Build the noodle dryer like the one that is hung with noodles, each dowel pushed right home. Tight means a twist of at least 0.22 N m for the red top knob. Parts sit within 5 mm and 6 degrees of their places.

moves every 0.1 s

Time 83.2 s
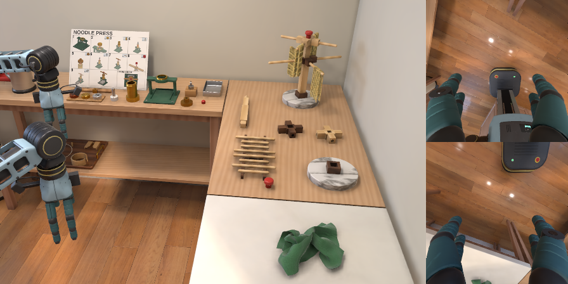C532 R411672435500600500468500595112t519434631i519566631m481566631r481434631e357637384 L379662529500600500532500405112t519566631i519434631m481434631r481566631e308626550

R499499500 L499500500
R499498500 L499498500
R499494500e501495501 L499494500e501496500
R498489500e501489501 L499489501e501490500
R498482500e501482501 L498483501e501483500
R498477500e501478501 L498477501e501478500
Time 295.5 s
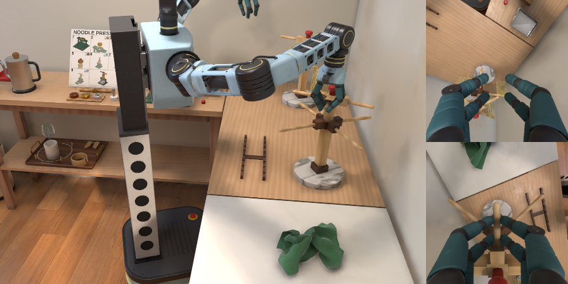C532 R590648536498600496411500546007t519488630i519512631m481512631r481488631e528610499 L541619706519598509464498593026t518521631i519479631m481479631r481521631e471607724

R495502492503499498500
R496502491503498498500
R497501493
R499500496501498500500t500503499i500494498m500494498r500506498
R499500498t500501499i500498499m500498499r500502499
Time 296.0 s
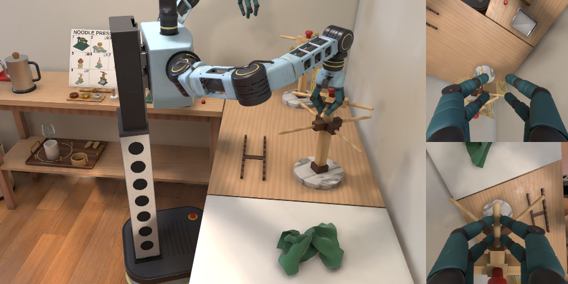C532 R589648534500600499410500543008t519488630i519512631m481512631r481488631e525612496 L541619706519598509464498593026t518521631i519479631m481479631r481521631e471607724

R499498500500499500500t500499500i500501500m500501500r500499500
R499490500t500497500i500503500m500503500r500497500
R498479500500500498500t500495500i500505500m500505500r500495500
R497464499499500492500t500483500i500517500m500517500r500483500
R496451498498500485500t500473501i500528501m500527500r500472500e489487496
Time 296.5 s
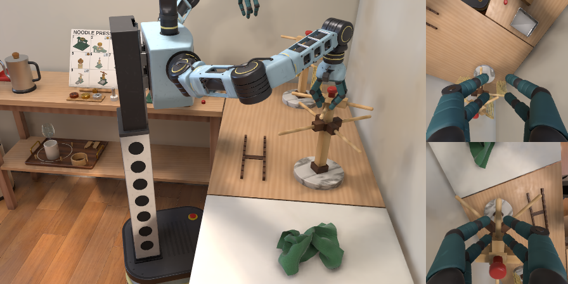C532 R589641534504600499410504543027t519478631i519521631m481521631r481479632e525610496 L542619706518598509464498593026t518521631i519479631m481479631r481521631e471607724

R494440496496499477500t500464501i500536501m500536500r500464500
R493436495496499472500t500463500i500540500m500540499r500460499
R494443495496499475500t500476500m500530499r500470499
R496456495497500481500t500485499
R498474497498501489500t500494499
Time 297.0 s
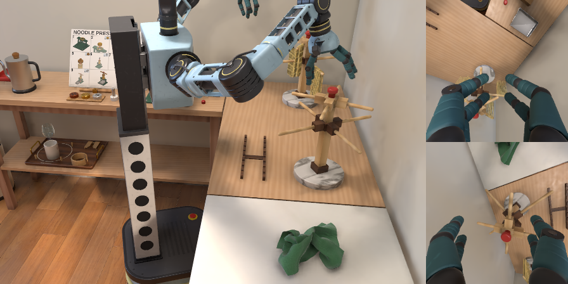C532 R588619532536593494416535541112t519436632i519564632m481564631r481435631e518607493 L541619706519598509464498593026t518521631i519479631m481479631r481521631e471607724

hold
hold
R498498500
hold
hold
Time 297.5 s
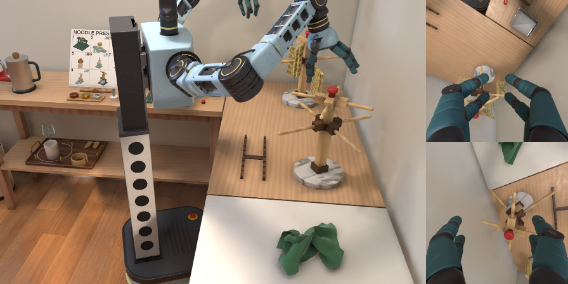C532 R588617532538592493417538542112t519434631i519566631m481566631r481434631e518606492 L541619706518598509464498593026t518521631i519479631m481479631r481521631e471607724

hold
hold
hold
hold
hold
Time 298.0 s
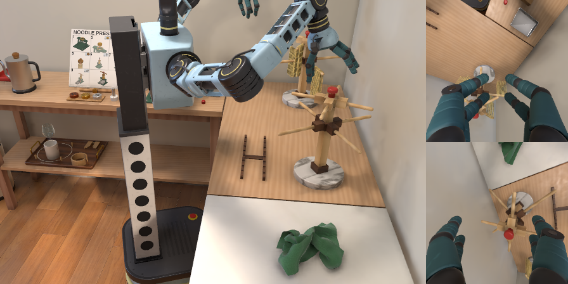C532 R588617532538592493417538542112t519434631i519566631m481566631r481434631e518606492 L541619706518598509464498593026t518521631i519479631m481479631r481521631e471607724

hold
hold
hold
hold
hold
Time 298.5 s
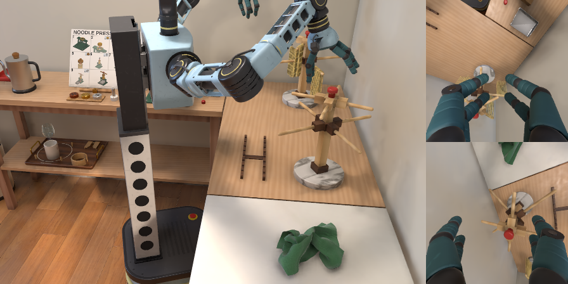C532 R588617532538592493417538542112t519434631i519566631m481566631r481434631e518606492 L541619706518598509464498593026t518521631i519479631m481479631r481521631e471607724

done
